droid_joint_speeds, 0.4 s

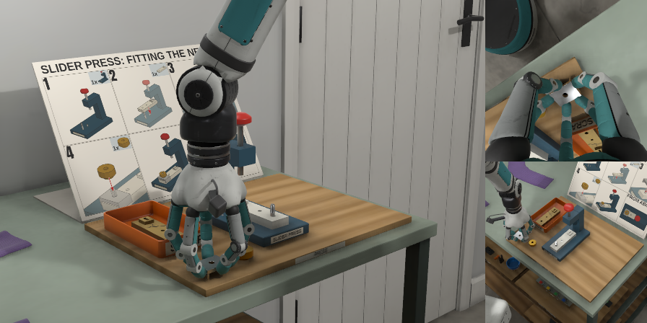R joints -9 54 96 0 30 29, 599 83 29, 0 0 -100, 94 -35 0, 32, tips 0 -24 144, 27 -9 146, 13 20 144, -13 19 145, -28 -9 146. Torso joints 748. Base. Camera 120 996 475, 41 -87 -28, -91 -42 -1

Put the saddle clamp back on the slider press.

[0.00, -0.13, 0.05, 0.00, 0.08, 0.00, 0.89, 0.000, 0.000, 0.000, 0.000, 0.000, 0.000, 0.000, 0.000, 0.000, -0.003, 0.003, 0.000, 0.000, 0.000, -0.002, 0.000, 0.000, 0.000, 0.000]
